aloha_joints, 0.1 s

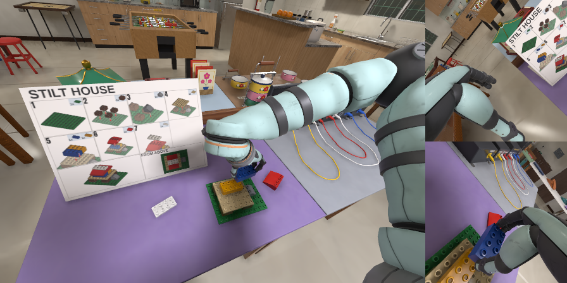R joints 127 67 -108 131 -130 124 -55, 426 -241 883, 1 0 -100, 10 -100 0, 58, tips 13 8 105, 17 78 106, 3 78 105. L joints -44 110 111 112 145 -120 82, 395 337 1154, 0 0 -100, -100 0 0, 81, tips 13 10 103, 18 -89 104, 3 -90 105. Torso joints 135. Base. Head -21 29. Camera 223 -32 1244, 65 -31 -69, -34 -93 10
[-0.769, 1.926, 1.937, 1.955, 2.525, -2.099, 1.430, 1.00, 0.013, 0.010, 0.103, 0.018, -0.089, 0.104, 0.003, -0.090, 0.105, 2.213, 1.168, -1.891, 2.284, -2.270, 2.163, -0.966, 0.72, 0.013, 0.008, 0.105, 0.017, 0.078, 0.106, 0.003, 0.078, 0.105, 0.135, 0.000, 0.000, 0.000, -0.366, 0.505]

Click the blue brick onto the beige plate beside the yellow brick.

[-0.769, 1.927, 1.937, 1.954, 2.525, -2.098, 1.430, 1.00, 0.013, 0.010, 0.103, 0.018, -0.089, 0.104, 0.003, -0.090, 0.105, 2.140, 1.080, -1.809, 2.323, -2.202, 2.205, -0.767, 0.54, 0.014, 0.032, 0.101, 0.017, 0.064, 0.107, 0.003, 0.067, 0.104, 0.135, 0.000, 0.000, 0.000, -0.364, 0.505]
